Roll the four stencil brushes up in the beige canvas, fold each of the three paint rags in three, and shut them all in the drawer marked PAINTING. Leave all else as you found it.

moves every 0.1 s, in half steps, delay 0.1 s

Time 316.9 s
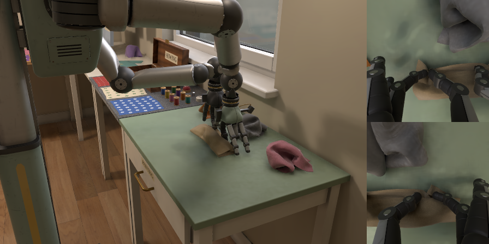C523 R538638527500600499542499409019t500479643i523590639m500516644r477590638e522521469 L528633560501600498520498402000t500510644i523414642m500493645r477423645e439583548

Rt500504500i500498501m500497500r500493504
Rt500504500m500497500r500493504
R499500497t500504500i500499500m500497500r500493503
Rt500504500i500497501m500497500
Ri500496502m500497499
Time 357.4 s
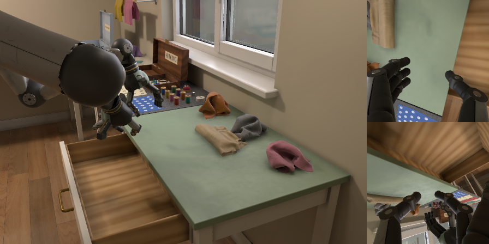C523 R450611495511577563409482537026t500477645i523602629m500521647r477603629e460534379 L463609545533594501415530457069t500544645i523457647m500457647r477457647e366588525

R535486539545572554500e464562475
R549486528545574554500e459564472
R563486515547574550500e457562475
R585482509547576543500e455564486
R609470511544578528500e456572509
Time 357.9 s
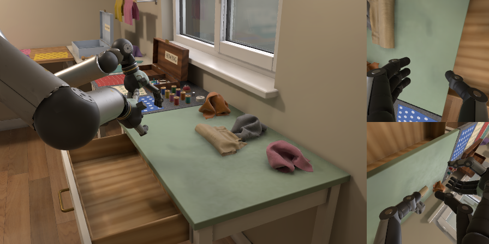C523 R464607504528555579470427562026t500477645i523602629m500521647r477603629e451549372 L463610545533594501415530457069t500544645i523457647m500457647r477457647e366589525

R625454519534578505500e459582543
R614450522510568490500e466582575
R583456520489552487500e472570593
R555464517474540492500e473558600
R530476512468530503500e474548602 L497498501
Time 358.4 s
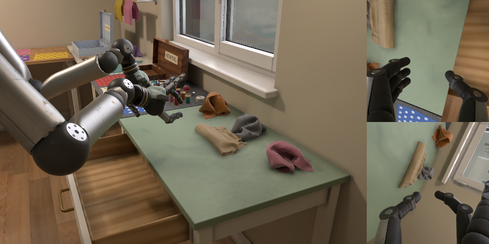C523 R493596508569545556507418557026t500477645i523602629m500521647r477603629e441569384 L463609545533594501415530457069t500544645i523457647m500457647r477457647e366589525

R508488507467524513500e472540601
R491498504468518523500e469534599
R477506501472514533500e466526596
R468512491478512543500e463522589
R466516478487512550500e458518577
